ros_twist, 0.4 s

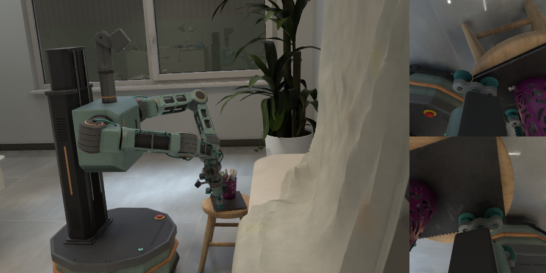R 470 171 314, 13 8 -99, 26 -97 -5, 40. L 408 321 312, 5 -1 -100, 86 -51 5, 40. Camera 727 -1664 1114, -16 96 -24, 99 15 -6

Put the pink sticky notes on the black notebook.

right_twist: {linear: {x: 0.004, y: -0.041, z: 0.149}, angular: {x: 0.32, y: -0.27, z: -0.19}}
right_gripper: {position: 0.040}
left_twist: {linear: {x: -0.033, y: 0.055, z: 0.124}, angular: {x: 0.13, y: -0.29, z: 0.00}}
left_gripper: {position: 0.040}
